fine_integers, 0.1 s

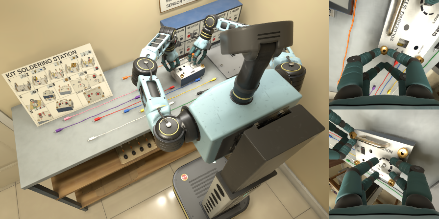R 530 -140 93, -15 48 -87, 25 -83 -50, 23, tips 19 -19 131, 19 20 131, -19 20 131, -19 -19 131. L 555 -4 84, -3 -3 -100, -92 -39 4, 10, tips 18 13 129, 19 -13 130, -19 -5 130, -19 5 130. Base. Camera -211 353 963, 51 -20 -84, -43 -90 -5
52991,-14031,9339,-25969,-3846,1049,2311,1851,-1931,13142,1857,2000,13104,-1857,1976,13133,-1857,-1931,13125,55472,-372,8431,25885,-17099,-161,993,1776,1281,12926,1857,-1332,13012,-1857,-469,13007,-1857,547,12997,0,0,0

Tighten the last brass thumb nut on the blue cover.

52928,-14054,7968,-25894,-3856,1096,4095,1851,-1935,13139,1857,3789,13332,-1857,4831,13410,-1857,-1875,13130,55800,-556,8369,25315,-18024,-92,1388,1776,1581,12926,1857,-1632,13012,-1857,-769,13007,-1857,847,12997,0,6,-4
